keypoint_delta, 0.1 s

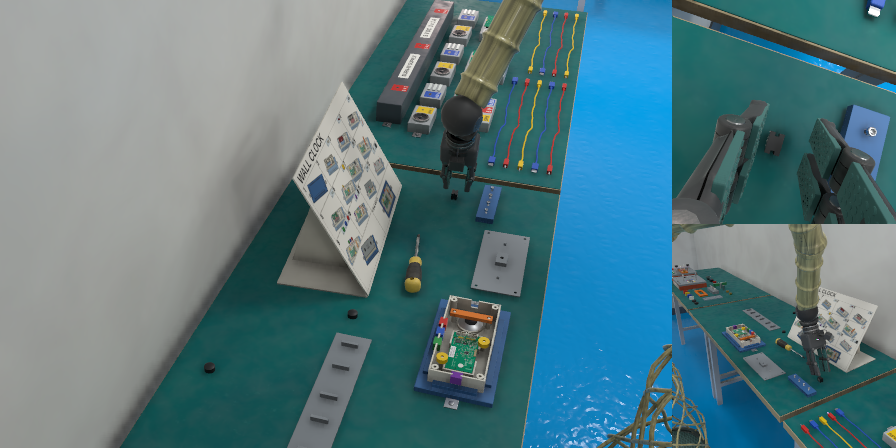R 289 1046 1650, 10 92 39, 97 1 -26, 36. Base. Camera 1105, 0 58 81, 100 0 0

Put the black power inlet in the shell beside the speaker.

R498501511501499502500500499 B500500500
